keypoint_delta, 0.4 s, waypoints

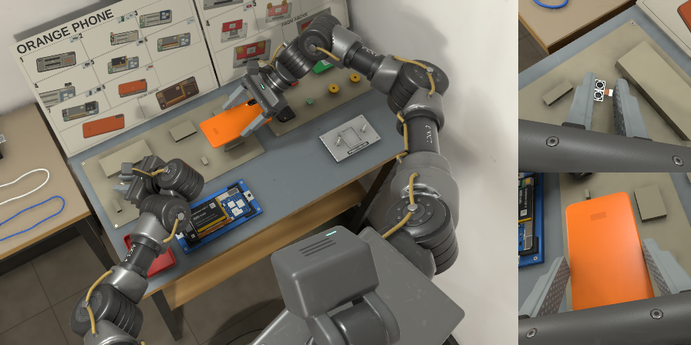R 6 1133 689, -65 65 -40, -52 0 85, 76. L -259 1181 534, -72 64 25, 32 0 95, 19. Base. Camera 1217, 5 90 43, 100 -5 0

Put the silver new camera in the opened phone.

R500500500494500508505500491 L499518498500501501500501501 B500500500
